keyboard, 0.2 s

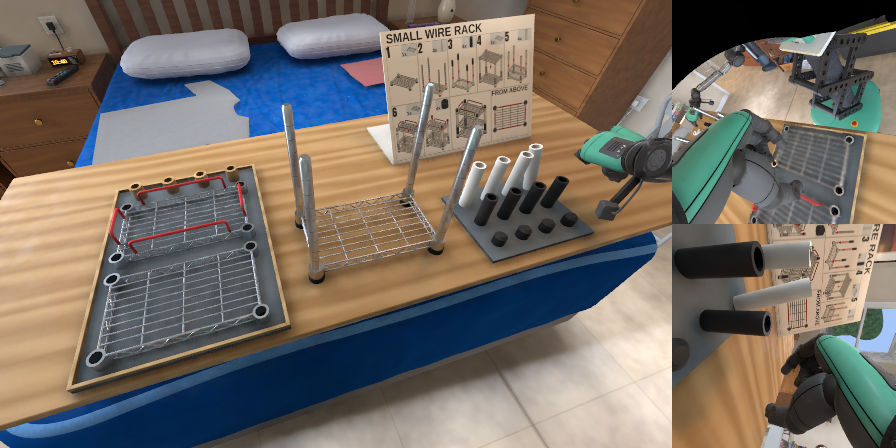R 541 405 526, 61 68 41, -50 -7 86, 26, tips 15 18 124, 15 75 125, 6 44 74, -10 40 66, -21 39 59. L -400 184 280, 1 100 0, -88 0 47, 28, tips 15 -17 125, 15 -77 125, 6 -44 74, -10 -40 66, -21 -39 59. Base. Head 6 39. Camera 681, -1 73 68, 100 1 0

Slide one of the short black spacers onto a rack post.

R> a6 f3 s12 k1 e9 j20 x1
